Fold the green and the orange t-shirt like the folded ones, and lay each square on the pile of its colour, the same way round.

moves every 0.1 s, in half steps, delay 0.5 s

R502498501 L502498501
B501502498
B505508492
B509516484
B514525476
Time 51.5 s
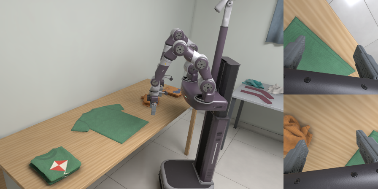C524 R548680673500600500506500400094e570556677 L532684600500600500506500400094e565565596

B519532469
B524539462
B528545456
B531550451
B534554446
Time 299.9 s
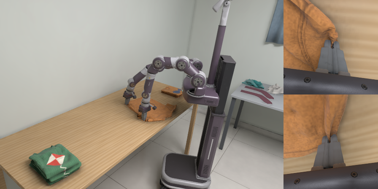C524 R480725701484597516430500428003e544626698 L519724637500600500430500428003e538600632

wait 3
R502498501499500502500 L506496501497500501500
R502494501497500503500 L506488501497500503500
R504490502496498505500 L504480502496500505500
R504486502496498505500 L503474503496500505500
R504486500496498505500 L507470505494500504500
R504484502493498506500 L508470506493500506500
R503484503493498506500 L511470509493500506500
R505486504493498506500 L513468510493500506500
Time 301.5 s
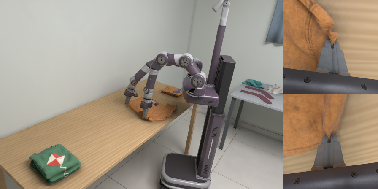C524 R480721702478597510432492427003e544618700 L521717638494600494431492428003e545593635

R507488505492498508500 L527476527492500508500
R508490506492498508500 L529480528492500508500
R510492507492496508500 L533482530492500508500
R510492507490496509500 L534486532492500508500
R510494507490498509500 L534492532492500508500
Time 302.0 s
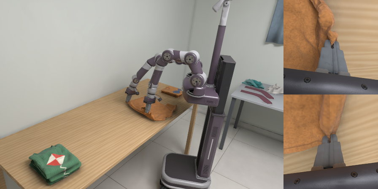C524 R481718703472596503434484427003e545611703 L526709643487598488431482429003e556587639

R508494508492498509500 L534498532492500508500
R508496508492496508500 L536500533492500508500
R509500508492496508500 L534504532492500508500
R508500506492498509500 L535508530492500508500
R508502506492498509500 L530512531492500508500
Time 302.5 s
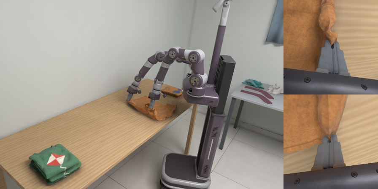C524 R483716705466594495438474427003e546607707 L533704650480596481433472431003e568585645

R508504506492496508500 L529516528492500508500
R507506505492496508500 L526520525492500508500
R507506503492498508500 L523522521493500506500
R507506503492498508500 L522524519495500507500
R505506502492498508500e515520511 L519524517495500507500e509518515
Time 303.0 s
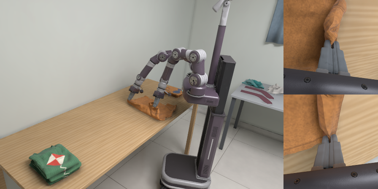C524 R485716707459591488441464428003e552608711 L542705659474593473435463434003e576588653

R505508502492498508500 L516524513494500508500
R505508502493498506500 L514526513492500508500
R502506501495498507500 L511526509493500506500
R503508499495498507500 L508524506496500505500
R503506499495498507500 L507522503498502505500
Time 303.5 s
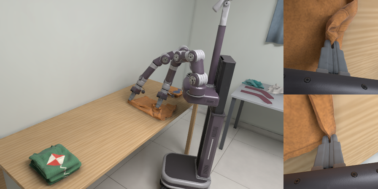C524 R486717709454587481445455429003e558614714 L548710666468589467438454436003e581595661

R503506499495498507500 L505522502496502505500
R503506499496498505500 L504520500496500505500
R503506499496498505500 L502516501496500505500
hold
L501502498
